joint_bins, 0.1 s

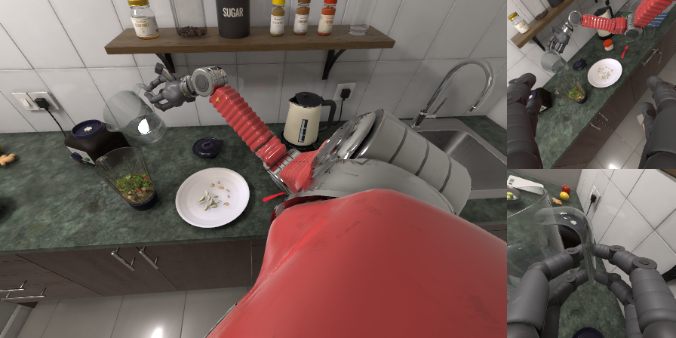R joints 22 33 11 97 -131 57 -132, 661 -449 315, 92 16 -36, 31 -86 40, 1, tips 19 -8 146, 18 9 145, -18 9 145, -18 -9 146. L joints 55 32 -13 122 -76 91 -127, 393 84 520, 5 -88 -48, -90 16 -40, 126, tips 18 74 147, 18 -74 147, -18 -74 147, -18 74 147. Torso joints 641. Camera 54 -68 655, 35 -58 -73, -86 -52 0

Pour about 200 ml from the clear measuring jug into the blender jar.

128 129 127 128 129 128 126 0 128 128 128 128 128 128 128 128 128 128 128 128 128 128 128 128 128 128 128 255 128 128 128 128 128 128 128 128 128 128 128 128 128
